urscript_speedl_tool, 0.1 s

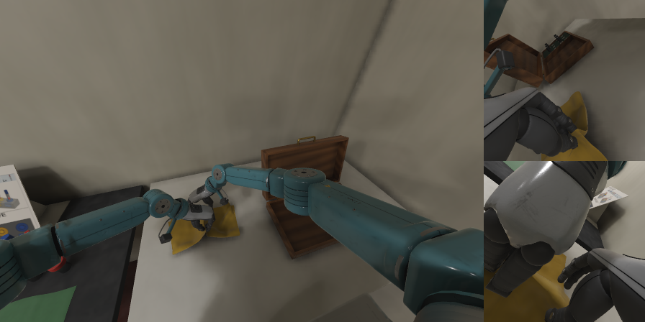R -167 592 389, 0 100 0, -100 0 -4, 43, tips 15 18 124, 24 76 125, 7 76 126. L -134 575 300, 0 100 0, -91 0 -42, 0, tips 14 -36 125, 24 -51 126, 7 -51 126. Base. Camera 1440, 0 64 77, 100 0 0

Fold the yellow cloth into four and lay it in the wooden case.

speedl(in_tool([0.017, -0.003, 0.104, 0.00, 0.00, 0.00]), a=5) # right
rq_move(133) # right
set_thumb([0.000, 0.000, 0.000]) # right
set_index([0.000, 0.000, 0.000]) # right
set_middle([0.000, 0.000, 0.000]) # right
speedl(in_tool([0.000, 0.000, 0.000, 0.00, 0.00, 0.00]), a=5) # left
rq_move(255) # left
set_thumb([0.000, 0.000, 0.000]) # left
set_index([0.000, 0.000, 0.000]) # left
set_middle([0.000, 0.000, 0.000]) # left
set_base([0.000, 0.000, 0.00])
